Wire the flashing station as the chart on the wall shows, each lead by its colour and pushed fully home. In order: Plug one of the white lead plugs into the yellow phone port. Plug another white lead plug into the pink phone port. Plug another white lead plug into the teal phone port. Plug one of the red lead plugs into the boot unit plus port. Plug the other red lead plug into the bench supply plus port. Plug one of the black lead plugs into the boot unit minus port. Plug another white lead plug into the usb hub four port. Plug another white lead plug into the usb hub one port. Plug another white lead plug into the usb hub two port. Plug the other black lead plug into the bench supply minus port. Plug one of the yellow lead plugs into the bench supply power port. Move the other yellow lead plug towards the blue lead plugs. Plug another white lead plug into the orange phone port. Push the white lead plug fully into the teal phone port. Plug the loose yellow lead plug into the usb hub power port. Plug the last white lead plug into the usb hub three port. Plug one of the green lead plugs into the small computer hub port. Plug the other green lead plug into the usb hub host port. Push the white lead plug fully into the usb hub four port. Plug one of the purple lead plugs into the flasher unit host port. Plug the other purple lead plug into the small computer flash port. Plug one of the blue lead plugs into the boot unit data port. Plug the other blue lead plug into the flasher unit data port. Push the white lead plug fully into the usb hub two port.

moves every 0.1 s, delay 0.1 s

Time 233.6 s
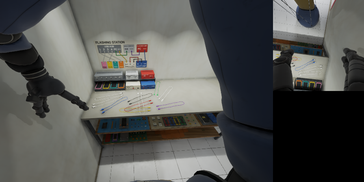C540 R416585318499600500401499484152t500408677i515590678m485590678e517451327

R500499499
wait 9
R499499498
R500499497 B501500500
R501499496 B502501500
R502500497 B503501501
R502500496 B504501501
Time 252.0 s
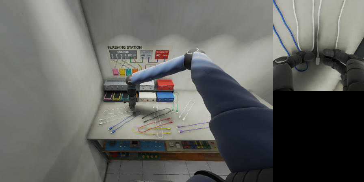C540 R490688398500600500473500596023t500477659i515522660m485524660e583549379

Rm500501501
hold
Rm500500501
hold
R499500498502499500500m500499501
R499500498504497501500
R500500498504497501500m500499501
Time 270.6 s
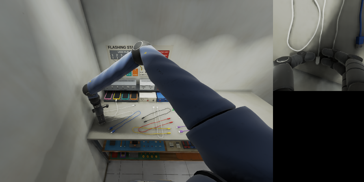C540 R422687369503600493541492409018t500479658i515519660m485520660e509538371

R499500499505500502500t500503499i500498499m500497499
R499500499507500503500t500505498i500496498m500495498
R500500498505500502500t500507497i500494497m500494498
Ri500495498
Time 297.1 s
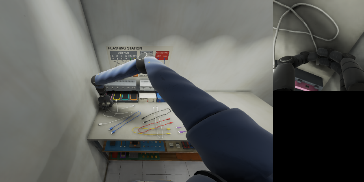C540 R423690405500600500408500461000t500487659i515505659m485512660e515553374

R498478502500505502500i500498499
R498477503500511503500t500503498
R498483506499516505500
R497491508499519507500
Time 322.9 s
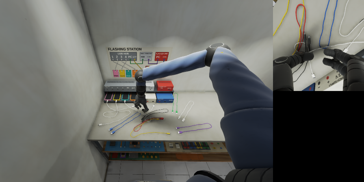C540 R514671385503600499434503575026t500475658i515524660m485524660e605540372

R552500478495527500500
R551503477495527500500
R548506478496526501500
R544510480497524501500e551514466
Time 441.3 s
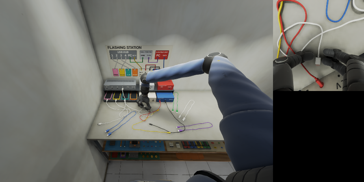C540 R519688404500600500422500563023t500476658i515522660m485522660e608552371

R499499499i500495500m500495500
Rt500503500i500495500m500495500
Rt500503500i500495500m500495500
Rt500503500i500495500m500495500
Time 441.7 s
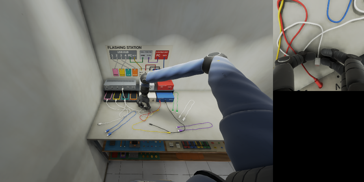C540 R519688404500600500421500561012t500481658i515516660m485516660e608552371

Rt500504500i500495500m500499500
Rt500499500i500495500m500501500
Ri500495500
Ri500495500
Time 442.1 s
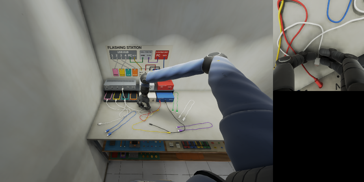C540 R519688404500600500421500562007t500482659i515510660m485515660e608552371

Rt500499500i500495500
Ri500495500
Rt500503499i500499499m500498499
Rt500505499i500499499m500497499
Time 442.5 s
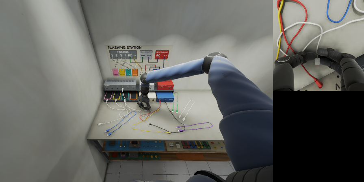C540 R519688404500600500421500562006t500481659i515505660m485515660e608552371

Rt500506498
Ri500498499m500496499
Rt500505498
Ri500497498m500495498
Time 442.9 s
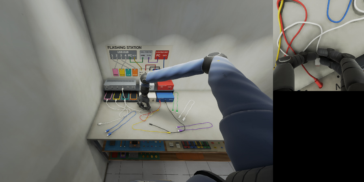C540 R519688404500600500421500562003t500484658i515505660m485514660e608552371

hold
Rt500505498
Rt500503499i500499500m500496499
hold
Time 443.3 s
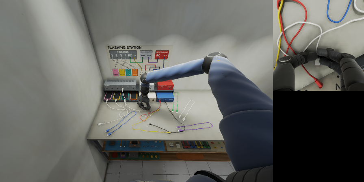C540 R519688404500600500421500562001t500485658i515504659m485513660e608552371

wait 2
R499498499
R499489499
R498479499500499500500
R490469497501497500500t500503499i500498500
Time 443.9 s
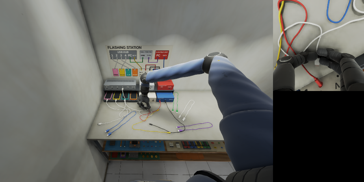C540 R519687404500600500421500562000t500486658i515504659m485512660e609551371

R480463495501494500500t500504498i500498499m500497499e490480503
R470463494501491501500i500497499m500496499e483479505
R462467493501488501500t500505497i500497498m500495498e476481507
R459470494500487501500i500496498e472485508
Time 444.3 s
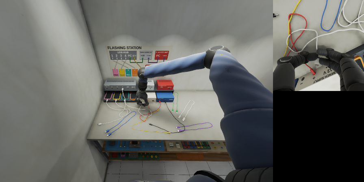C540 R511673403499600502416498554000t500486658i515503660m485512660e605543372

R458470495500488501500t500506497e472484507
R457473497501489501500m500494497
R455476500501489501500
R453478504500490501500t500506497i500496498
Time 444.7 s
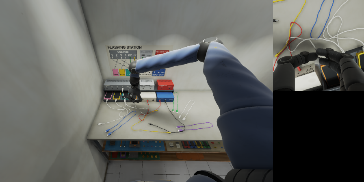C540 R493660401497600502407496538000t500486658i515502659m485512660e593534375

R453481505500491501500m500493497e460492507
R452483507501492501500t500507496e459492506
R452484508501492502500e461493504
R452487509501493502500t500508496i500496498m500492496
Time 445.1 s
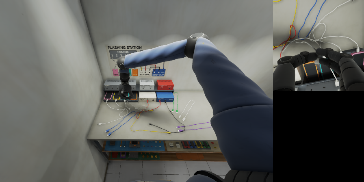C540 R473652404495600502403495524000t500486659i515501659m485512661e575530378

R452489512501493501500
R452493514500494501500t500509495i500495497
R452498515501495501500m500491496e452503500
R453502517501496501500t500510494m500490495
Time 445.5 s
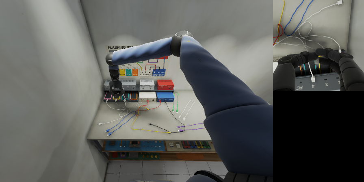C540 R452648410494600501401493514000t500487659i515501659m485512661e556529379

R454505520501497501500i500494496
R457508523501498501500
R461509525
R468509526502499501500
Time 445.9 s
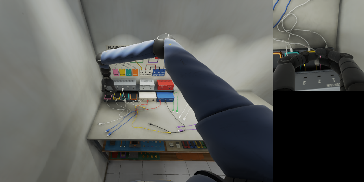C540 R432650419493600501401493508000t500487659i515501659m485512661e534532377

R476509523e462513493
R485507518e471511494
R491503512e481509496
R497502506e490507498
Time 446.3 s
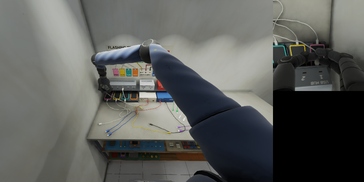C540 R421655429492600501401492507000t500487659i515501659m485512661e518538374

hold
hold
R500498499
hold
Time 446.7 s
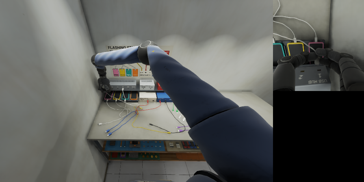C540 R420656431492600502401492507000t500487659i515501659m485512661e517539374

hold
hold
hold
R499498500504496498500
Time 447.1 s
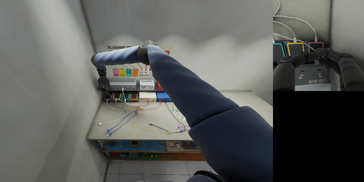C540 R420656431492600502401492507000t500487659i515501659m485512661e517539374

R498498502509492495500
R497498502511491495500
R498498502510492496500
R499500502506495497500
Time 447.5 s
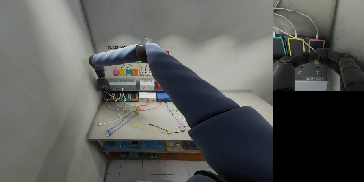C540 R420656433496599512400497497000t500487659i515501659m485512661e515535373

R499501503
R500501503
R500501503
hold
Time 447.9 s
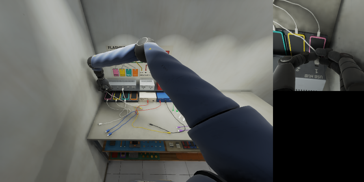C540 R420656435498599517400499493000t500487659i515501659m485512661e513535372

hold
hold
hold
R500500501
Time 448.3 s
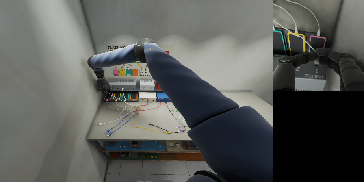C540 R420657435498599517400499493000t500487659i515501659m485512661e513535372

R500501503
R499502503
R499501501
R499500500501500499500
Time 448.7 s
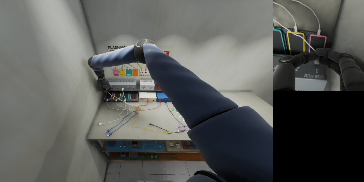C540 R420658437498599517400499493000t500487659i515501659m485512661e512536372

R499499501
R499499501
R500499502
hold
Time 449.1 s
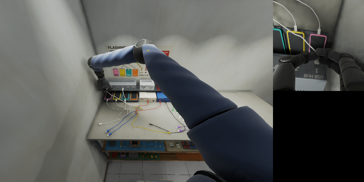C540 R420658437499598518400500493000t500487659i515501659m485512661e511536372

hold
R500499500500500499500
R499499499
R499499499500501499500
hold
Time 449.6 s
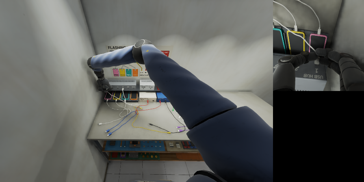C540 R420658437500598518400501493000t500487659i515501659m485512661e510537371

R500498500
R500498501
hold
hold
